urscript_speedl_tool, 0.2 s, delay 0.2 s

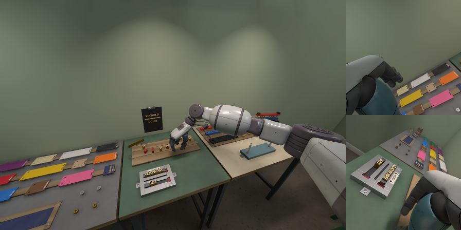R 32 520 521, -2 100 -4, -95 -3 -31, 13, tips 22 35 153, 23 81 155, 9 55 92. L -508 119 182, 0 100 0, 35 0 -94, 119, tips 22 14 152, 30 -130 154, 6 -130 154. Camera 597, 0 48 88, 100 0 0

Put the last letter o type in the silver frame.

speedl(in_tool([-0.093, -0.062, 0.018, -0.03, -0.03, 0.73]), a=5) # right
rq_move(229) # right
set_thumb([0.000, 0.000, 0.000]) # right
set_index([0.000, 0.000, 0.000]) # right
set_middle([0.000, 0.000, 0.000]) # right
speedl(in_tool([0.000, 0.000, 0.000, 0.00, 0.00, 0.00]), a=5) # left
rq_move(0) # left
set_thumb([0.000, 0.000, 0.000]) # left
set_index([0.000, 0.000, 0.000]) # left
set_middle([0.000, 0.000, 0.000]) # left
